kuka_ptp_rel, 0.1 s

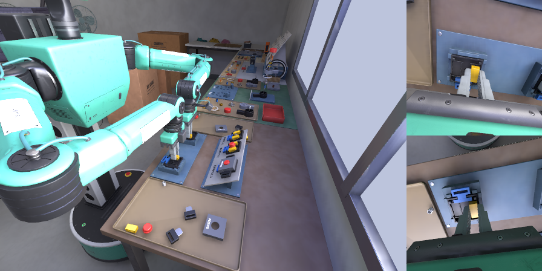R joints 85 31 -93 117 -97 87 -94, 470 -75 56, 0 -1 -100, -1 100 -1, 14. L joints 81 32 -89 118 80 -90 86, 468 79 56, 1 0 -100, 1 -100 0, 14. Torso joints 566. Base. Camera 720 -558 521, -23 79 -57, 96 29 3

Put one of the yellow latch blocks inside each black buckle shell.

R: PTP_REL {A1 -0.01, A2 -0.18, A3 0.00, A4 -0.14, A5 0.00, A6 0.00, A7 0.04}
R: GRIP(0.3)
L: PTP_REL {A1 -0.05, A2 -0.08, A3 -0.03, A4 -0.05, A5 -0.06, A6 0.03, A7 0.03}
L: GRIP(0.1)
